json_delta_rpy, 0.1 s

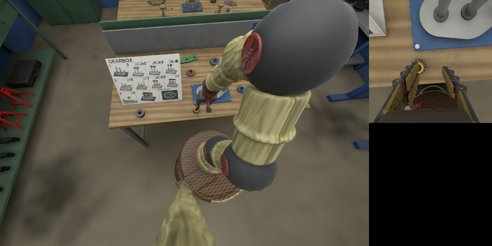R 330 -136 85, 16 -8 -98, -40 -91 0, 51. Camera 23 163 841, 32 -17 -93, -47 -88 0

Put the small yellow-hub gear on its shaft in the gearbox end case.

{"arm": {"position": {"x": 4.5, "y": 10.5, "z": -5.8}, "rotation": {"roll": -0.1, "pitch": 0.0, "yaw": 1.9}}}
